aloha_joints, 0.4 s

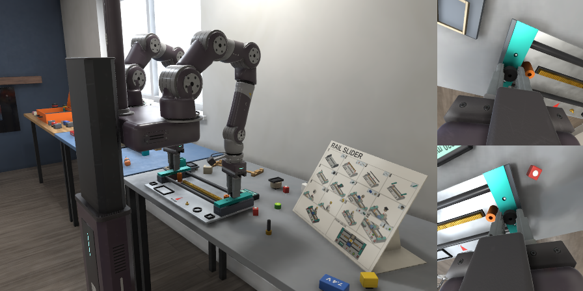R joints -4 47 42 109 -1 -18 13, 283 -171 81, 0 1 -100, -14 -99 -1, 25. L joints 17 40 55 98 -1 -12 -8, 284 259 74, 0 0 -100, 16 -99 0, 25. Torso joints 871. Base. Camera -498 -1096 567, 59 77 -24, 79 -61 -1
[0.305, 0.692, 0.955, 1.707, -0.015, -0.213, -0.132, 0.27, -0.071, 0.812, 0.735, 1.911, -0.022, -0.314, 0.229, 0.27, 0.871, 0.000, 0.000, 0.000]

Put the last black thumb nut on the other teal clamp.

[0.299, 0.686, 0.967, 1.696, -0.002, -0.212, -1.039, 0.00, -0.069, 0.822, 0.726, 1.907, -0.013, -0.306, 1.099, 0.00, 0.871, 0.000, 0.000, 0.000]
